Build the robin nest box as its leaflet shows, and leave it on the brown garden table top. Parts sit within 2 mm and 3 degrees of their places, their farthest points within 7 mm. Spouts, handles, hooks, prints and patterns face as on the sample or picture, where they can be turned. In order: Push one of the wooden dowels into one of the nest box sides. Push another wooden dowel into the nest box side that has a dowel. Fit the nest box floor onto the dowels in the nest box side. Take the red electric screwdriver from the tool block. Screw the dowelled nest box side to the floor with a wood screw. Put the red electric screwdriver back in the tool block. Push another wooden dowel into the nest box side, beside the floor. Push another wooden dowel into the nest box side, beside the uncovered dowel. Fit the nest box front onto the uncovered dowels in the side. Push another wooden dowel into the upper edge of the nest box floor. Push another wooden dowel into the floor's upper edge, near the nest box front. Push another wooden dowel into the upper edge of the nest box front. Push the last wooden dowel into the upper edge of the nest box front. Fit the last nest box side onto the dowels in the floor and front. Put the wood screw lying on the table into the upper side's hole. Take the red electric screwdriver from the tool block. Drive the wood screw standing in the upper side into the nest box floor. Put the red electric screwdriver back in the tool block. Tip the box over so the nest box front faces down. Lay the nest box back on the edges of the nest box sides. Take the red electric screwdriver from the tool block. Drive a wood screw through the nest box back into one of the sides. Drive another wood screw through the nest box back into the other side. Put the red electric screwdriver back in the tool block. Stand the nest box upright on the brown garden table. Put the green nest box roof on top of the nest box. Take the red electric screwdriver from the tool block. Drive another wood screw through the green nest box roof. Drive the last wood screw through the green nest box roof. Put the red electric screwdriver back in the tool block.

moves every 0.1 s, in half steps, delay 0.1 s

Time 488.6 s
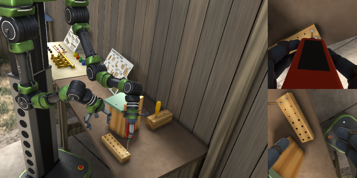C528 R471675475517598507406518471079t500451645i512548647m488548647e376663500 L512683470500600500509500400035t500526644i512473646m488473646e456639554

hold
hold
R500498504 L502498506
R500498506
hold
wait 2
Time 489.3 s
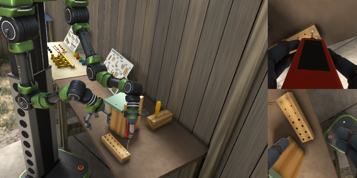C528 R471675475517598507406518471079t500451645i512548647m488548647e376663500 L512683470500600500509500400035t500526644i512473646m488473646e456639554

hold
L499502503
L499506503499500498500
L499510503
L497512503
L497512503
L499514503
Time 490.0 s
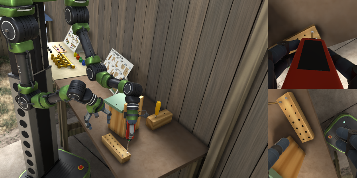C528 R471675475517598507406518471079t500451645i512548647m488548647e376663500 L512685470501600500509500400035t500526644i512473646m488473646e455640554

L499514503
L499512503
hold
hold
L499504503
